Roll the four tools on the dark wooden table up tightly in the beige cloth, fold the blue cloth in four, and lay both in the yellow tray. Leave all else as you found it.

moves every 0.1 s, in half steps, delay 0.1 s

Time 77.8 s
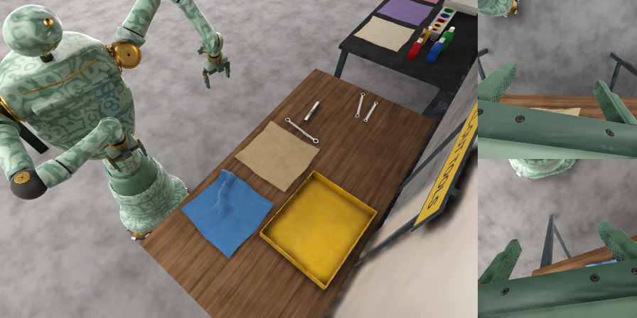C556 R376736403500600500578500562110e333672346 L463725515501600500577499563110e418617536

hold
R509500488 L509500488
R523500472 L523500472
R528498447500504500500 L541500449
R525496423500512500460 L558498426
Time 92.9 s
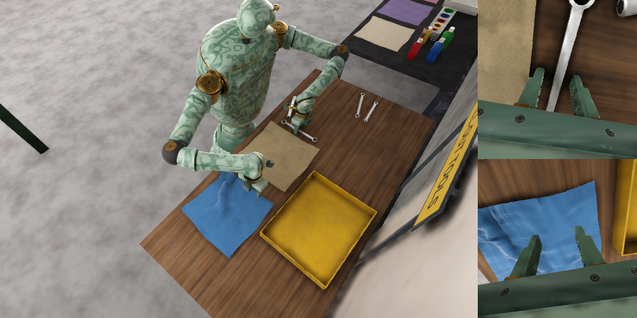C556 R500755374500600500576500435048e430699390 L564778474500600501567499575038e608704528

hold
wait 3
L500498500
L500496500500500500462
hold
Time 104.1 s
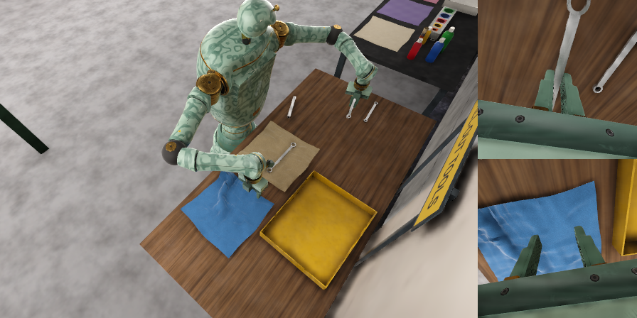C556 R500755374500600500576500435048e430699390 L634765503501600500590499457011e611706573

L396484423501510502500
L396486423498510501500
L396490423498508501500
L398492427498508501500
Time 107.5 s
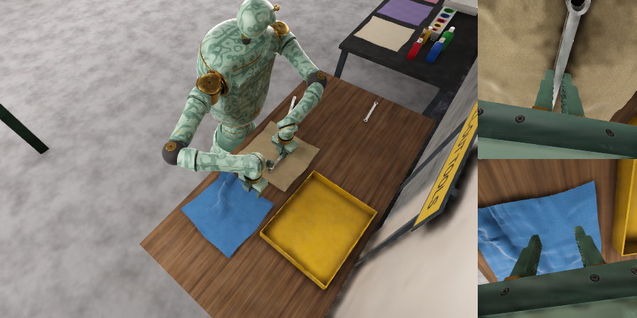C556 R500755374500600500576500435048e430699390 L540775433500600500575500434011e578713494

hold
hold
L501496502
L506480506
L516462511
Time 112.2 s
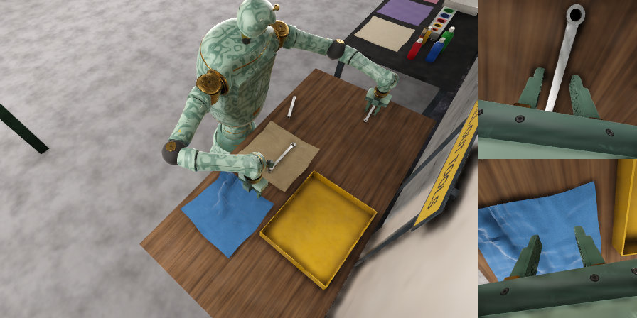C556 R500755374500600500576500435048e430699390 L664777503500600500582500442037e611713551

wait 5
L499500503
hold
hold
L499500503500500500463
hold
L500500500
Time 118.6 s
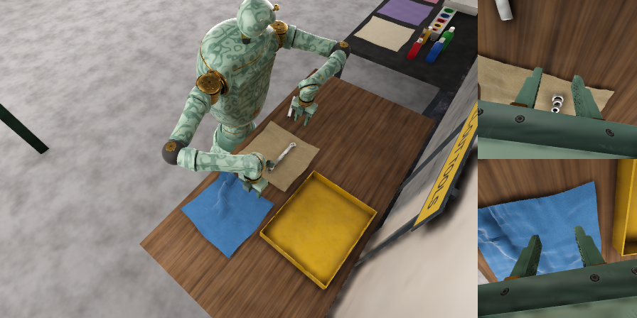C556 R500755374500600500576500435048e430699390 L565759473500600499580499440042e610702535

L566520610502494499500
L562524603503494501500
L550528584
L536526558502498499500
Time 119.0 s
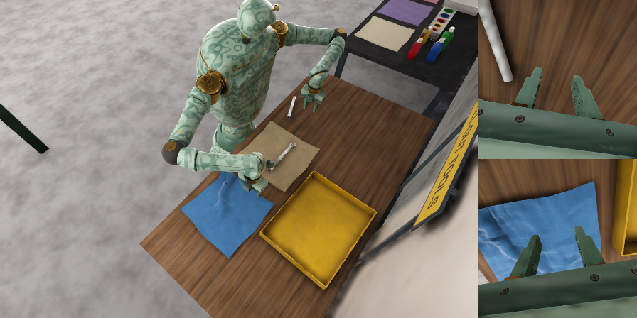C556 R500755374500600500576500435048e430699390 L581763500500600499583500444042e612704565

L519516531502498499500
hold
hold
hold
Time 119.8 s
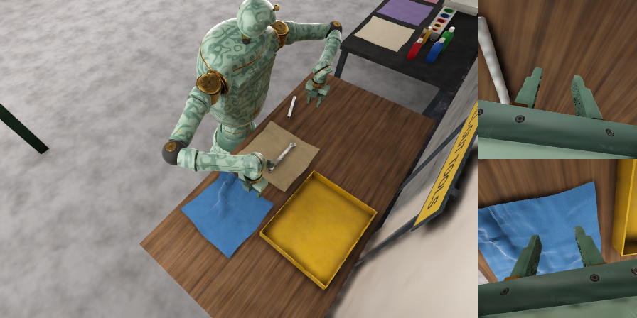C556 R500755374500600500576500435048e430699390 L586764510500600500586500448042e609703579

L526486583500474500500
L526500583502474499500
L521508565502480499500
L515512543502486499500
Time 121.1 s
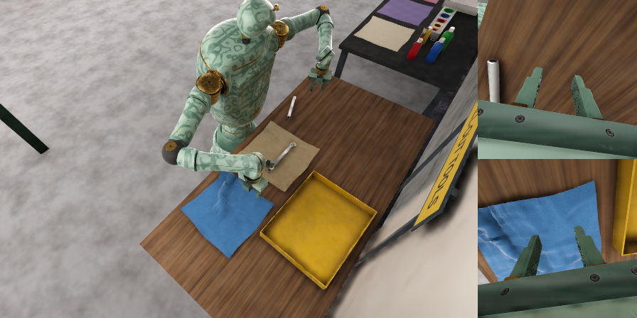C556 R500755374500600500576500435048e430699390 L593763532500600499596500471042e597697603

B486472499
B483465498
B481461498
B481460499
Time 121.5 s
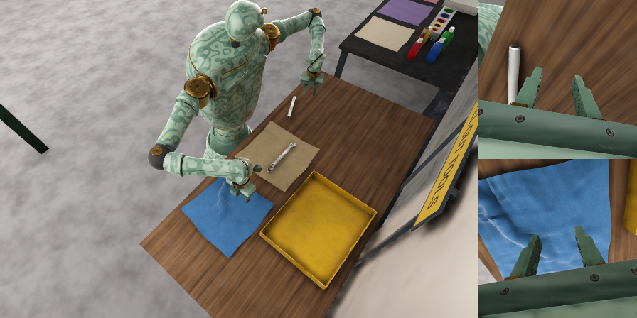C556 R486755368500600500576500435048e418699386 L580763526500600499596500471042e586697598

B481461499
B483465499
B485470498
B489478499
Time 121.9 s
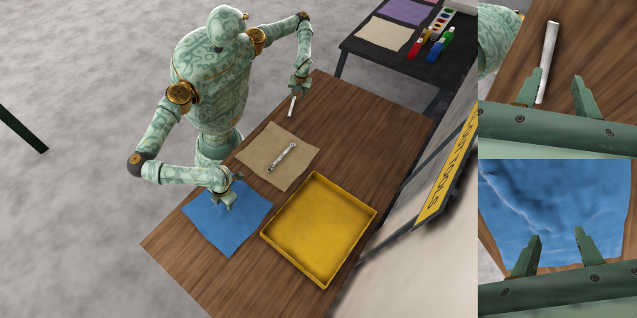C556 R469755361500600500576500435048e401699378 L564763518500600500595499470042e570697590

B494487500
hold
hold
hold
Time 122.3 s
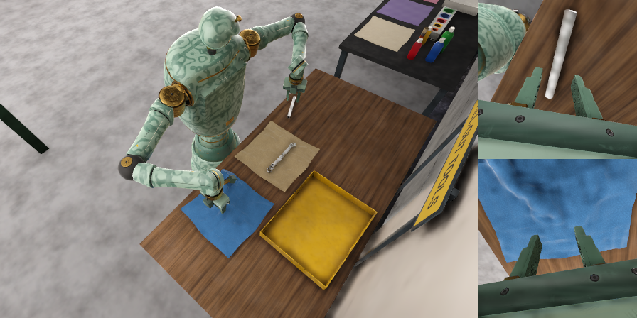C556 R465755359500600500576500435048e394699376 L559763516500600500595499470042e563697587

hold
hold
hold
hold
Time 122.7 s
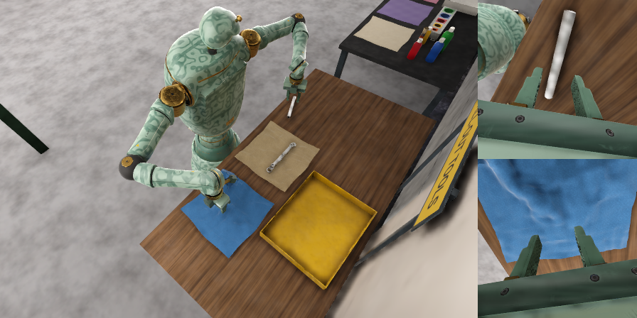C556 R465755359500600500576500435048e395699376 L559763516500600500595500470042e564697587

L498510501
L497522499
L497540499
L498550501501502502500
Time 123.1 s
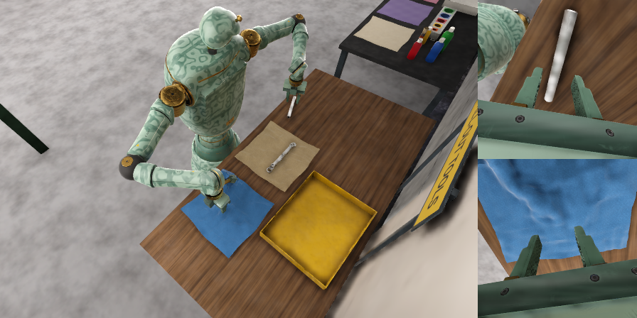C556 R465755359500600500576500435048e395699376 L559766516500600500595499470042e564698587

L498550501
L498542501
L498528501
L500514500
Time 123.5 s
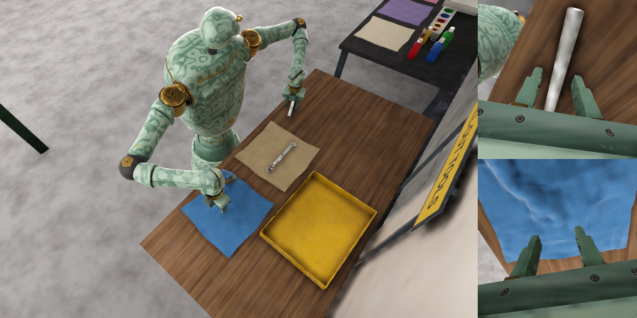C556 R465755359500600500576500435048e395699376 L559777516499600500595501469042e565701585

L500504500
hold
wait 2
L500500500500500500460
L500500500500500500460
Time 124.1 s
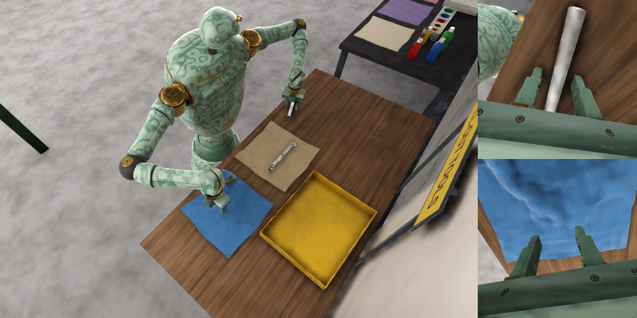C556 R465755359500600500576500435048e395699376 L559778516500600500595500469042e565702585

L498500501500500500460
L498498501500500500484
L499496498
L499478491500502500500
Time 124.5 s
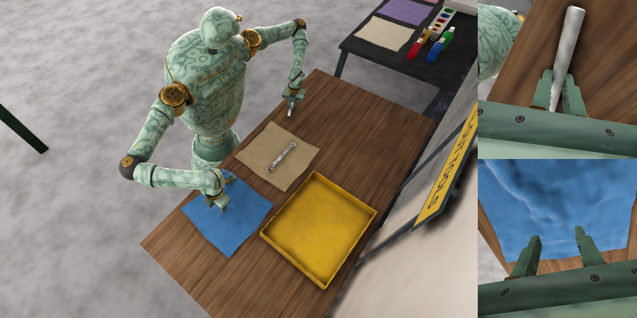C556 R465755359500600500576500435048e395699376 L559778516500600500595500469016e565702585

L497458480500504500500
L493444448500508500500
L489440410500512500500
L486452386500516500500
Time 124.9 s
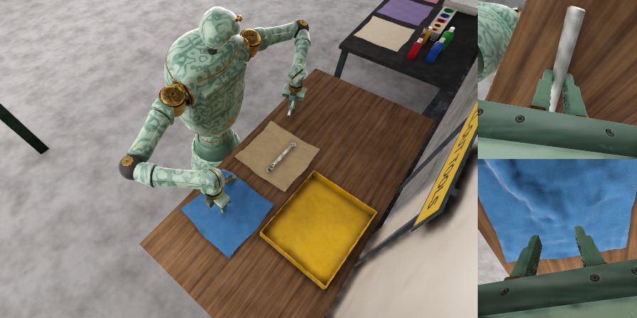C556 R465755359500600500576500435048e395699376 L558769508500600500594500465016e568701580

L485466373500518500500e549504363
L483476370499516498500e537500359
L483484370497516499500
L482492368498518501500
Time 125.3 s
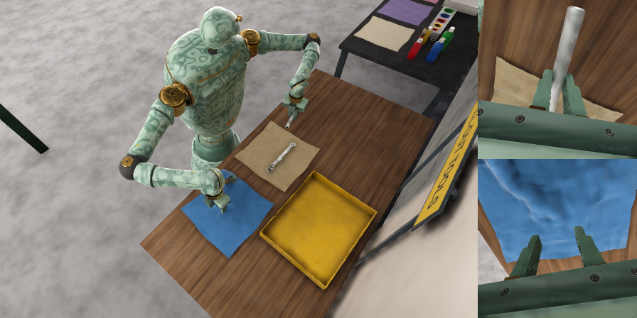C556 R465755359500600500576500435048e395699376 L555762481500600501589500454016e578702552

L484498369498516501500
L484506369497516499500
L484512369497516499500
L484520371497516499500
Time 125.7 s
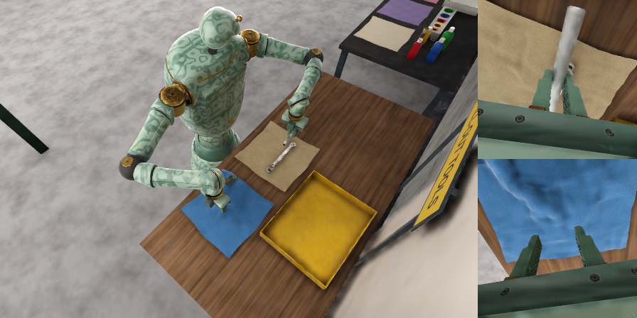C556 R465755359500600500576500435048e395699376 L551762452500600501582501443016e577704523

L485530377497516499500
L488534401497514499500
L493530431497510499500
L496518467
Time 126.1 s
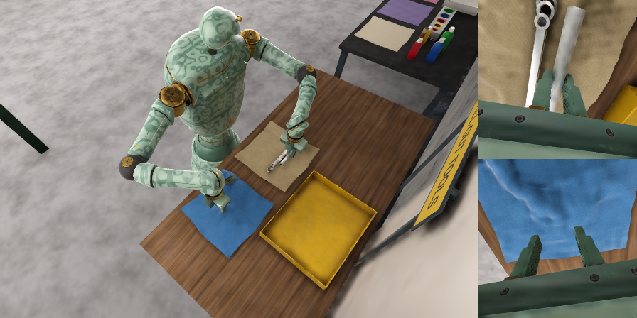C556 R465755359500600500576500435048e395699376 L548768429500600501576501435016e566708500

hold
hold
hold
hold
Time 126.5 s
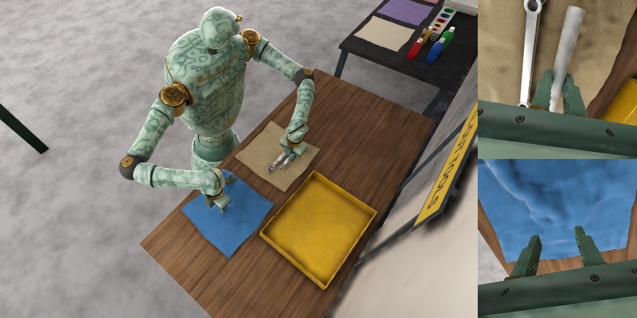C556 R465755359500600500576500435048e395699376 L548770426500600500575500434016e563710496

hold
L494508506
L489518512
L483526515
L482530516
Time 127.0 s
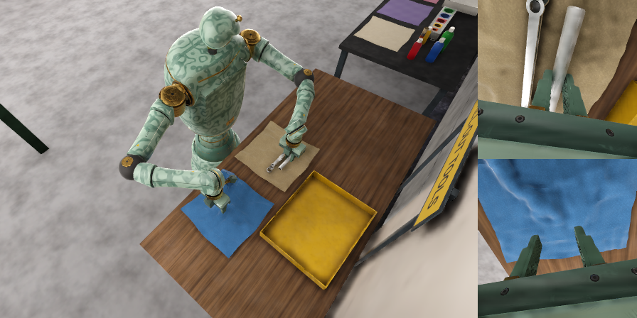C556 R465755359500600500576500435048e395699376 L547772427500600500575500434016e564711497

L489524512
L496514505500500500510
L500506500500500500509
L498500501
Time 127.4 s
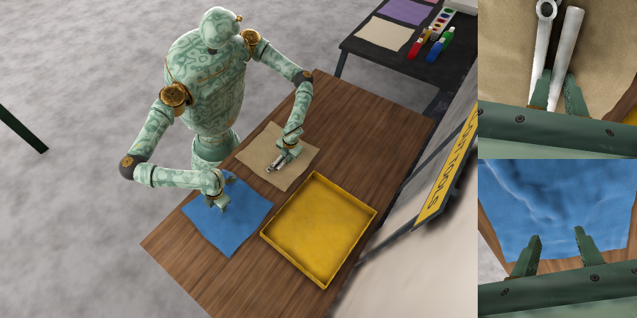C556 R465755359500600500576500435048e395699376 L544777429500600500575500434026e563715499

L504480502
L512458504
L536444508
L561442514500500500523
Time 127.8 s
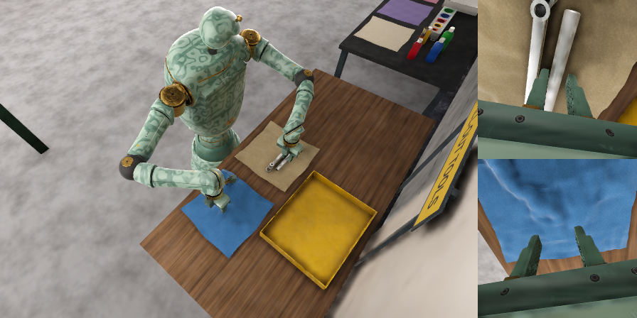C556 R465755359500600500576500435048e395699376 L546773429500600500575500434025e565712499

L585454520
L596476523
L601500522
L596516523
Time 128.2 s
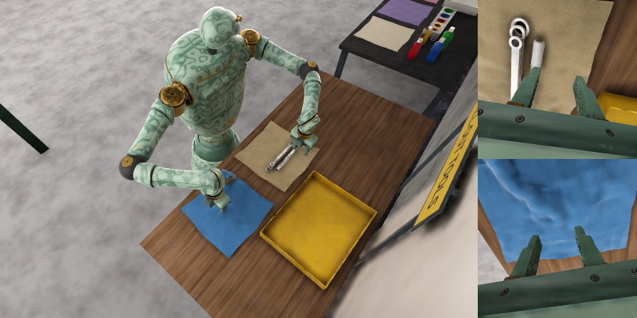C556 R465755359500600500576500435048e395699376 L562764433500600500575500434048e569707505

L577524518
L550526512
L525516506
hold
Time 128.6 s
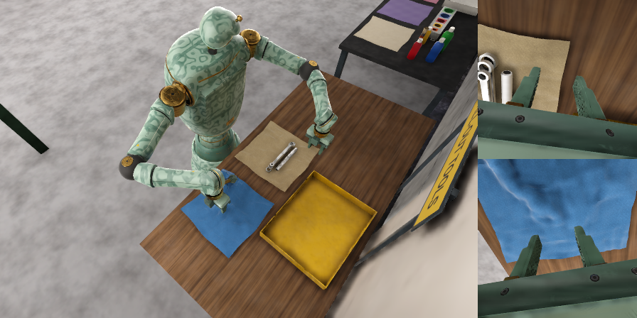C556 R465755359500600500576500435048e395699376 L579768437500600500575501434048e570709508

hold
hold
R503500501
R514502503502500499500
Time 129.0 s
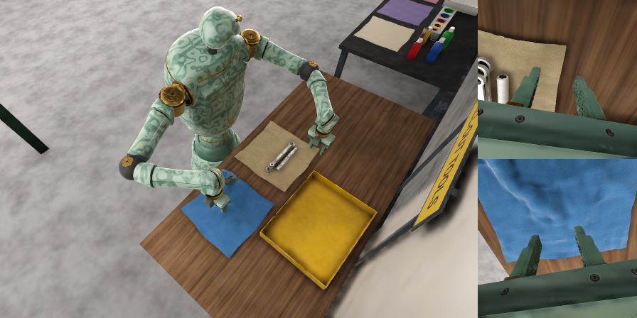C556 R465755359500600500576500435048e395699376 L580769437500600500575500434048e570710509

R533506508503500498500
R555510513505500497500
R578514520506502499500e569512483
R597516527506502499500e588510483
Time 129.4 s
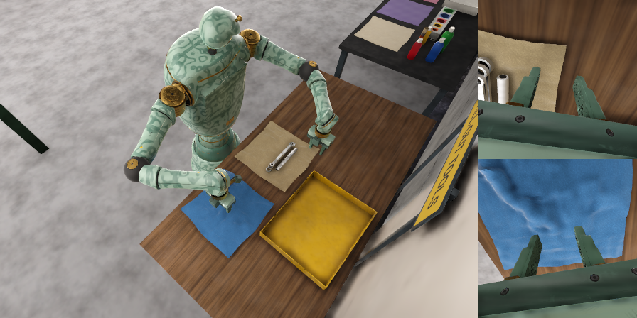C556 R472756360501600503576501435048e401701374 L580769437500600500575500434048e570710509

R612514536506500499500e605508487
R624514548506500499500e616508494
R628510555e624502503
R629506564500500500500e629496514
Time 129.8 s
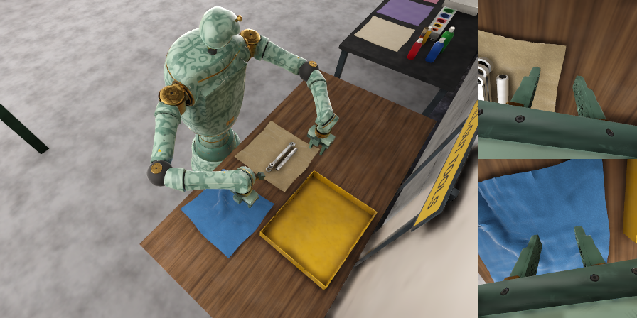C556 R495760367501600508575504434048e423703371 L580769437500600500575500434048e570710509

R622500568497500502500e626490525
R613496571496500500500e617486533
R600494570493500500500e604484539
R587492564493500500500e592482542
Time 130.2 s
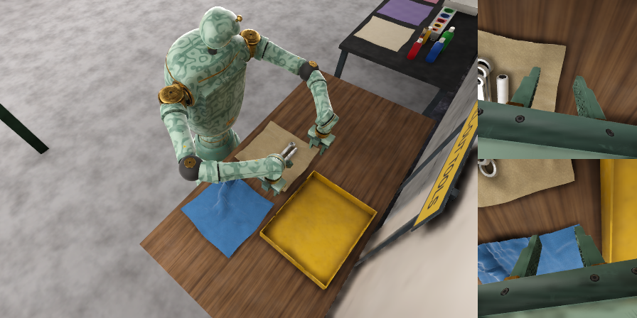C556 R522761381500600506575505434048e450701376 L580769437500600500575500434048e570710509

R569492554493500500500e571484538
R552492543493500497500e552486531
R533494531
R515496517497500499500
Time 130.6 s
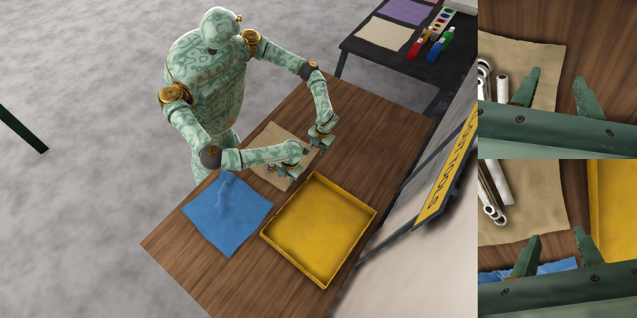C556 R538760392499600501575501434048e466697384 L580769437500600500575500434048e571710509

R503498505
hold
hold
hold
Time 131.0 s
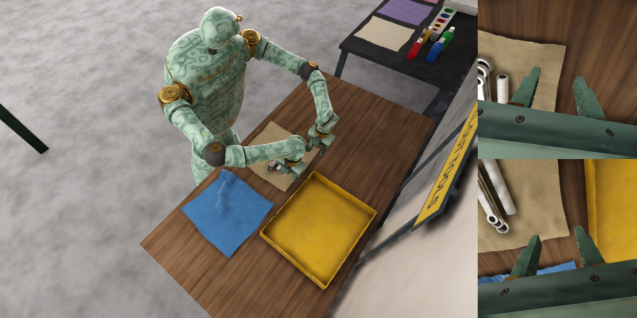C556 R540759394500600500575500434048e469697385 L580769437500600500575500434048e570710509

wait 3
R498498501
hold
hold
R497512499 L496510505
R496530498 L493522511
R497550495499502498500 L493528511
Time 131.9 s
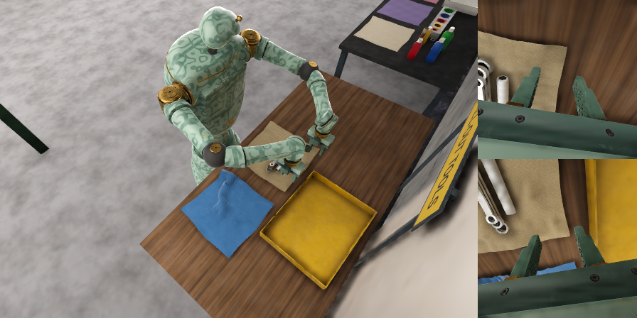C556 R539761394500600500575500434048e469697385 L579771438500600500575500434048e571710509

R498560497 L494526509
R497558499 L496524505
R500548500 L498522501
R500530500 L500516500
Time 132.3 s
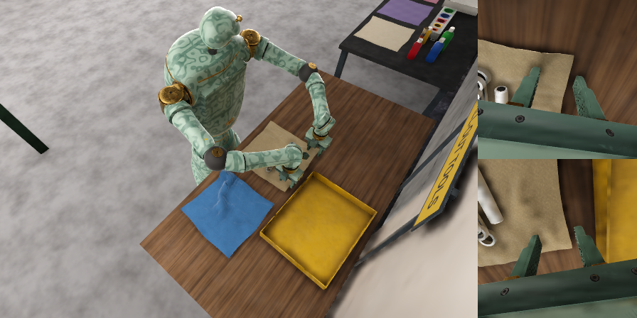C556 R539773393500600500574500433048e468704386 L578776439500600500575500434048e570714511

R498516501 L498512501
hold
R500502500
hold
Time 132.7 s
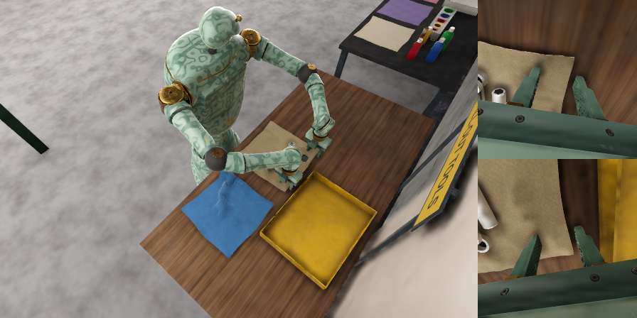C556 R539777393500600499575499433048e469707387 L578777439500600500575500434048e570715510

hold
R501498502
hold
R503498501
hold
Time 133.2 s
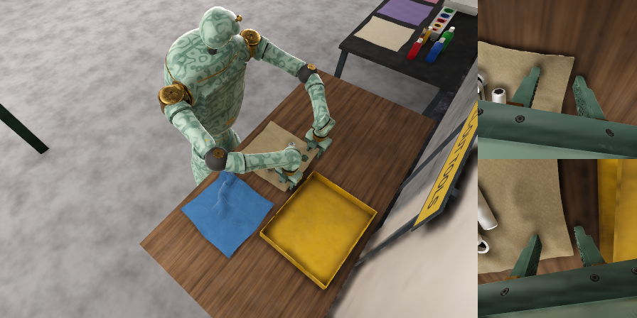C556 R539777394500600499575499433048e469707387 L578778439500600501575501434048e570715510

hold
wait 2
R500502500
R500504500
R500508500
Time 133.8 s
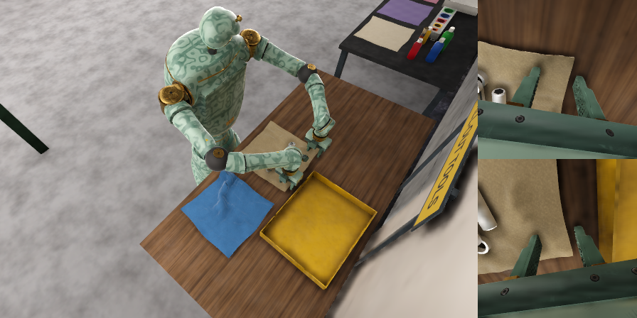C556 R539777394500600499575499433048e469707387 L578778439500600501575501434048e570715510

R500508500
R500508500
R500500500 L500500500500500500500
hold
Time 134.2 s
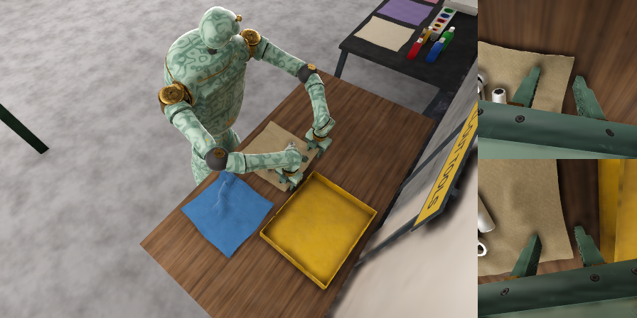C556 R539778394500600500575500433048e469707387 L578777439500600501575501434048e570715510

hold
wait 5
L500502500
L500506500
L500510500
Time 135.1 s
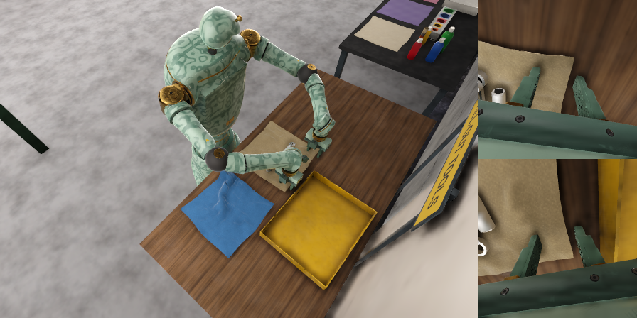C556 R539778394500600499575499433048e469707387 L578778439500600501575501434048e570715510

L500500500
hold
L500500500
hold
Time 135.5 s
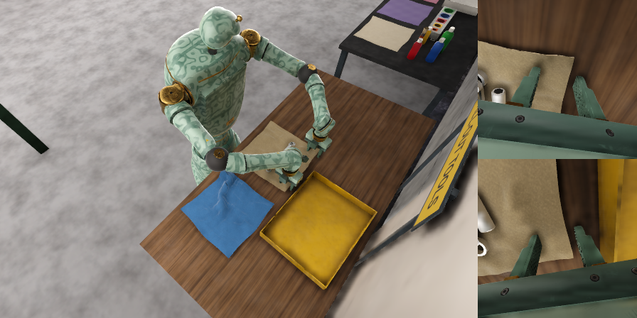C556 R539778394500600500575500433048e469707387 L578777439500600501575501434048e570715510

hold
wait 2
R500502500500500500460 L500502500500500500460
R499502498500500500460 L500504500500500500460
R499502498500500500468 L499504498500500500460
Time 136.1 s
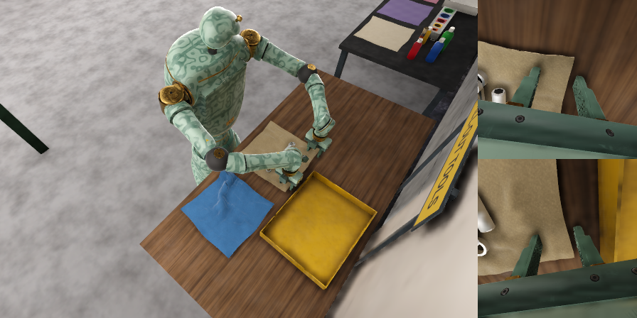C556 R539778394500600500575500433032e469707387 L578777439500600501575501434041e570715510

L500504500
L501504502
hold
L500504500
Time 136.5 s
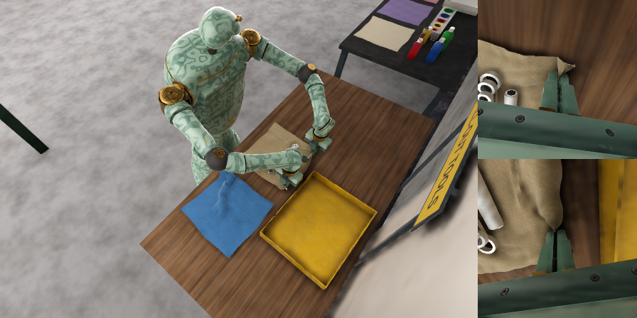C556 R539778393500600500575500433003e469707387 L578777439500600501575501434002e570715510

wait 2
R496488500 L499490503
R492472505 L494474506
R484454512499500498500 L487454513499500498500
R473446524 L476444522498500497500
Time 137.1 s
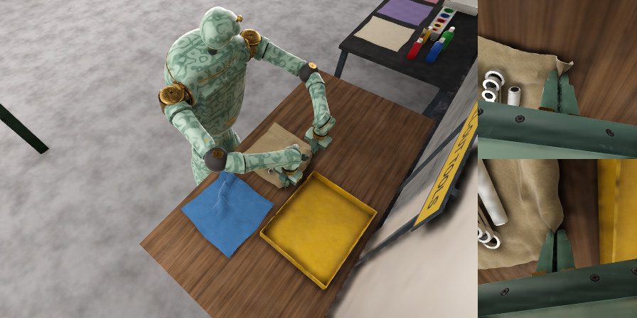C556 R538774394500600500575500433002e468706386 L577774440500600501575501434002e570713511

R461450531495500496500 L466448533494500494500
R453464538490500492500 L455460542492500491500
R447482544490500487500 L450478545490500487500
R444496546489500486500 L448496549489500486500
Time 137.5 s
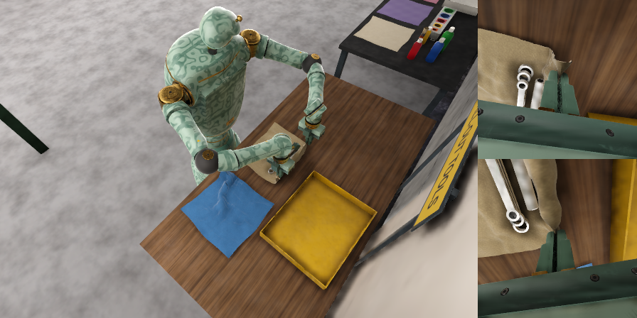C556 R530765401506600494574492434002e461700381 L570764446506600495575492434002e575708520

R446514543487500487500 L449518546487500487500
R452530539488500489500 L455532542487500487500
R462540530491500489500 L467540530490500487500
R473540521491500489500 L479538520491500489500
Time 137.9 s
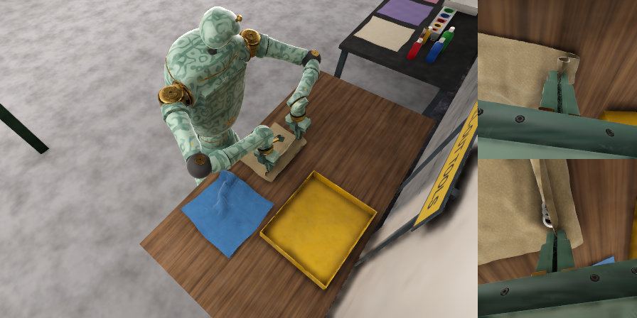C556 R520769411516598486573479435002e454702377 L560769455515598486573479435002e577711530

R486526511 L489524512
R494512506497500499520 L495510508499500498520
R492504505501500502500 L492502510503500501500
R484498512502500503500 L482498516505500504500
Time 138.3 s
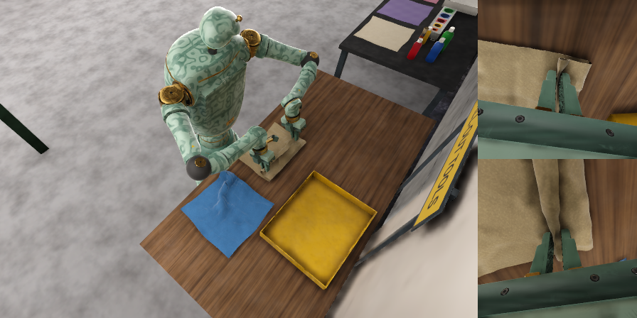C556 R517774413519597483572474436023e452706377 L557773458519597483572474436021e576715533

R472488522507500507500 L473488524507500507500
R462480533509500511500 L463480532508500509500
R450476545510500513500 L449476543510500513500
R439476557511500514526 L436476552513500513526
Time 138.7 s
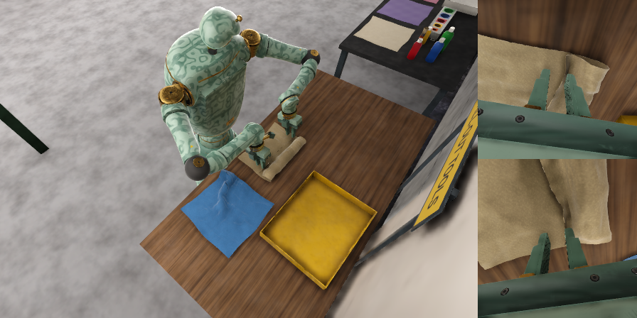C556 R511771419514598488574482435022e451705377 L551770464513598488573482435022e577712534

R426484567512500516500e497508499 L426484562513500513500
R423494569512500516500e499520503 L421494566514500515500
R436502556511500514500 L433502556513500513500
R458506538508500509500 L453506538508500509500
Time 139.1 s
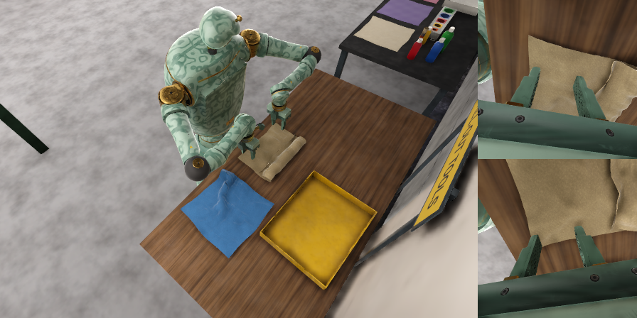C556 R496769433503600497575495434048e451706377 L535768476504600497575495434048e577709535

R479506520505500504500 L475506520
R493502507 L491502508502500503500
hold
hold
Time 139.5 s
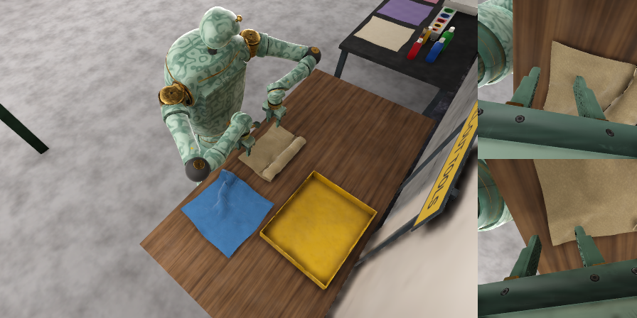C556 R492769436501600500575499434048e451708377 L531769480500600499575500434048e577710536

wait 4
R498500501
hold
hold
R500500500
R503506501 L500506500
R507518500 L504520500
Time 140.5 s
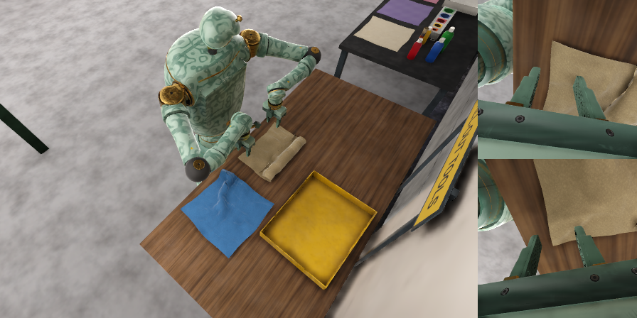C556 R492770436501600500575499434048e451708377 L531769480500600500575500434048e577710536

R510530501 L507532500
R508540502501500502500 L506540501
R504534502 L501536502
R500522500 L498522501
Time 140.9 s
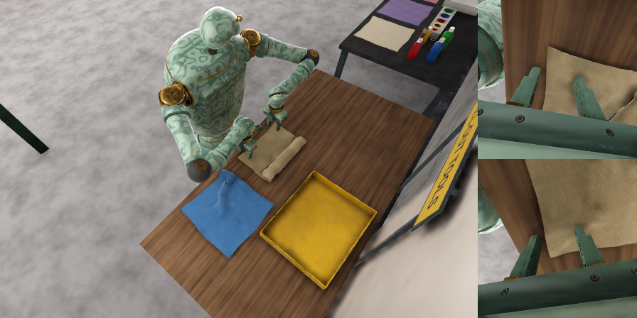C556 R494777436499600500575500434048e452712378 L532776480500600500575500434048e576714537

R498510501 L500508500
hold
hold
R497506499501500502460 L499504498500500500460
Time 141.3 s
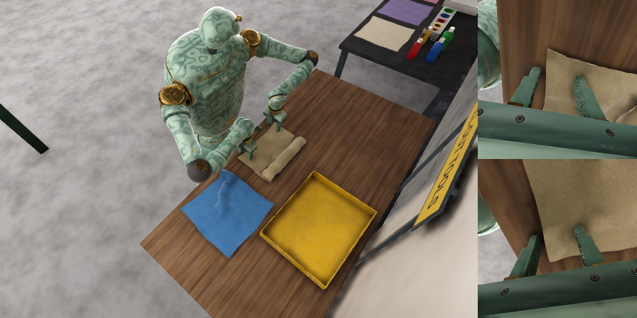C556 R494778436500600500575499434049e452713379 L532778480500600499575499434048e576716538

R497506499501500502460 L499504498500500500460
R497506499501500502460 L498504501501500502490
R497506502501500502493 L498504504501500502495
R498506501501500502495 L498504501501500502491
